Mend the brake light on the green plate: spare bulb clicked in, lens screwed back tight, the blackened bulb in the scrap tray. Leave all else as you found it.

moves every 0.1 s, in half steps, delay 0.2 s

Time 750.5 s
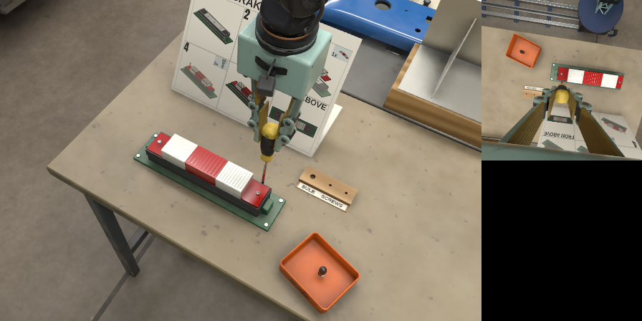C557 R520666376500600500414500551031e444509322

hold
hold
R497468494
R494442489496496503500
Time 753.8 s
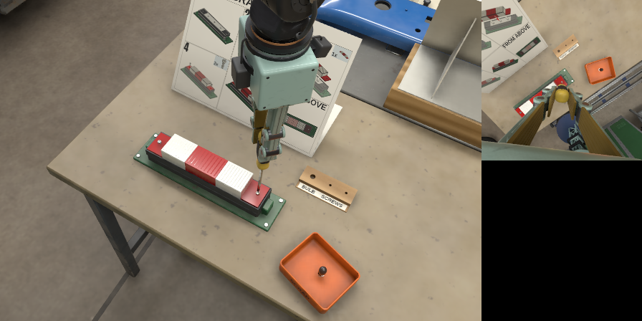C557 R516660367500600500525500403031e439503315

R500512500
R500512500
R500510500
R500500500
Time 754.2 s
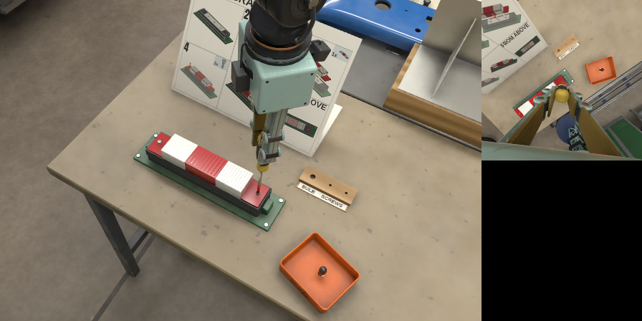C557 R516662367500600500525500403031e440503316

hold
hold
hold
hold
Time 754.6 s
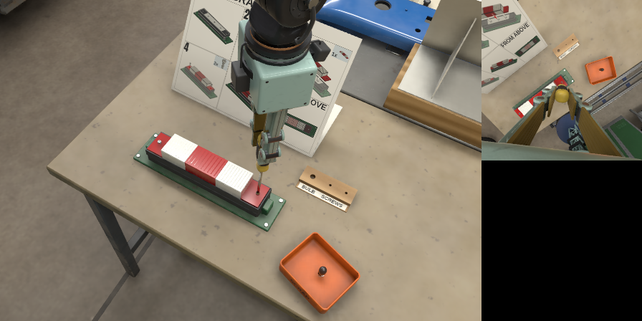C557 R516662367500600500525500403031e440503316

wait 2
R500504500
R500506500500506500500
R500506500500534500500
R500506500500566500500
R500506500500582500500
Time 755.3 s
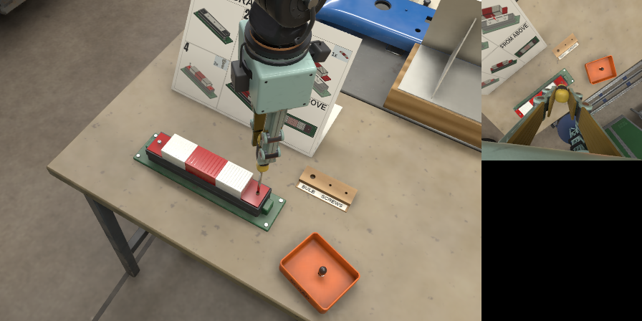C557 R516662367500600500521500402031e440503316

R500506500500584500500
R500506500500584500500
R500506500500584500500
R500506500500584500500
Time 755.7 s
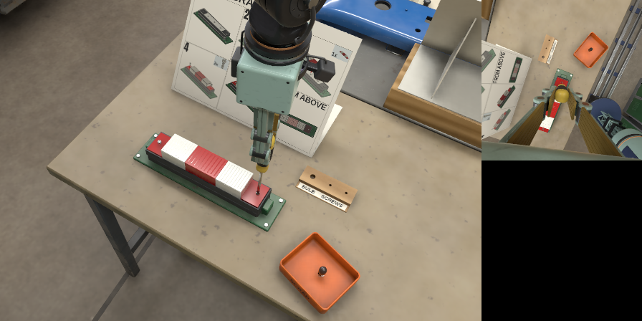C557 R516662367500600500463500407031e440504316

R500506500500582500500
R500506500500582500500
R498506500500584500500
R498506500500584500500
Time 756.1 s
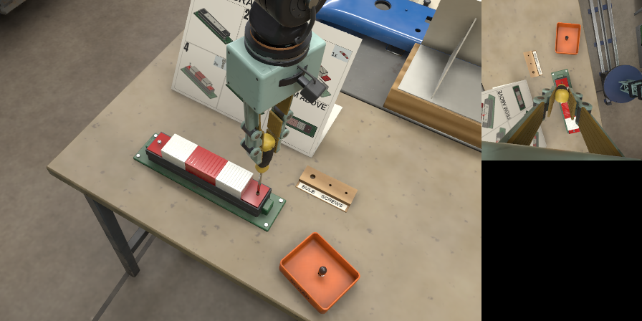C557 R516662367500600500416500445031e440504316

R500506500500584500500
R500506500500584502500
R500506500502584502500
R500506500502584500500
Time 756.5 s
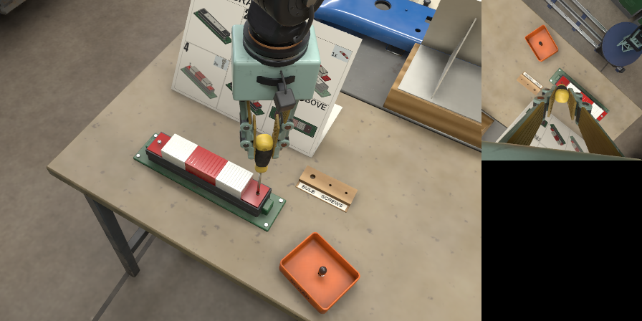C557 R516662367500600499400500504031e440503316

R500506500500584500500
R500506502500584500500
R500506500500584500500
R500506498502584500500
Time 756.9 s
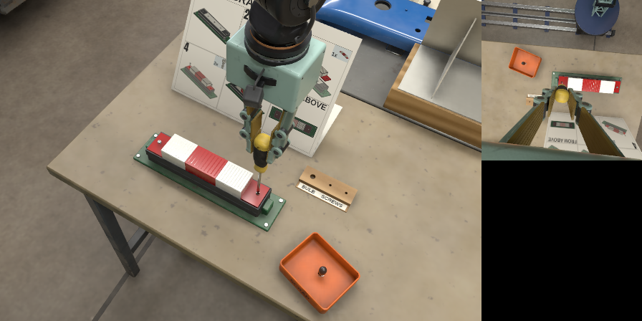C557 R516662367500600499421500562031e440504316

R500506500502584500500
R500506500500584500500
R500506502500584500500
R500506502500584500500
